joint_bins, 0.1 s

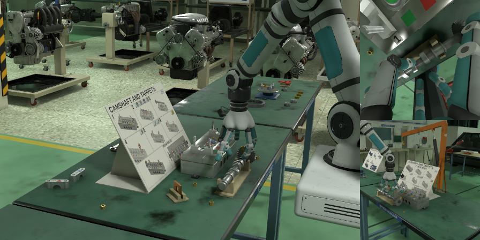R joints 34 24 117 -2 42 147, 434 -259 95, -5 0 -100, -100 -3 5, 42, tips 0 -29 147, 113 -37 129, 17 24 147, -17 24 147, -112 -36 130. Torso joints 658. Base. Camera 7 1275 674, 37 -88 -29, -92 -39 3

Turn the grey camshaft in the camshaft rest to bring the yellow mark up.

128 131 128 128 124 128 68 128 128 128 128 128 128 128 128 128 128 128 128 128 128 128 128 128 128 128
